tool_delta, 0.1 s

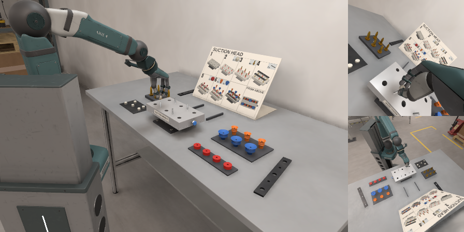R -63 379 1014, -1 100 1, 73 0 68, 7, tips 15 35 125, 24 56 126, 7 57 126. Base. Camera 511, 0 43 90, 100 1 0

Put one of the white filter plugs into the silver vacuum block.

R457494519500499510493t501511497i499495498m500494497 B500500500
